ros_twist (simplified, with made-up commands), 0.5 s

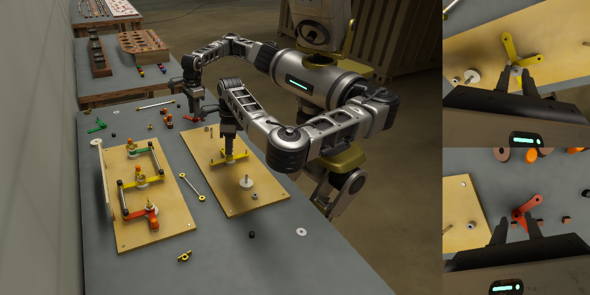R 281 -390 902, 0 0 -100, -3 -100 0, 37. L 316 -64 933, 1 -1 -100, -61 -79 0, 24. Base. Camera 738 610 1496, -41 -71 -58, -86 51 -1

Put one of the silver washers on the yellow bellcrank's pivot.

right_twist: {linear: {x: 0.000, y: 0.000, z: 0.000}, angular: {x: 0.00, y: 0.00, z: 0.00}}
right_gripper: {position: 0.037}
left_twist: {linear: {x: -0.002, y: 0.003, z: -0.020}, angular: {x: 0.00, y: 0.00, z: 0.00}}
left_gripper: {position: 0.014}
cmd_vel: {linear: {x: 0.000, y: 0.000}, angular: {z: 0.000}}
